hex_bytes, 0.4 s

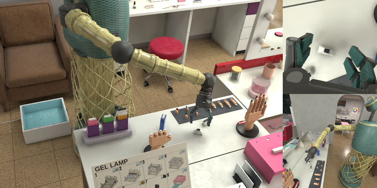R 378 1167 1216, -9 88 -46, -98 0 20, 81. Camera 1258, 3 63 78, 100 -5 0

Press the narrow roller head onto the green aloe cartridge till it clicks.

74F7DCA03800800800570
